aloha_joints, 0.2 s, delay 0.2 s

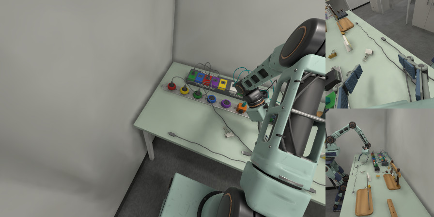R joints 3 54 4 98 -54 73 -25, 436 -205 108, -36 -74 -57, -90 44 0, 105. Torso joints 360. Base. Camera -13 163 726, 53 22 -82, 38 -92 0
[0.056, 0.937, 0.077, 1.711, -0.946, 1.269, -0.437, 0.76, 0.360, 0.000, 0.000, 0.000]

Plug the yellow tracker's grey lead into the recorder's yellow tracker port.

[0.057, 0.884, 0.082, 1.803, -0.883, 1.273, -0.378, 0.42, 0.360, 0.000, 0.000, 0.000]
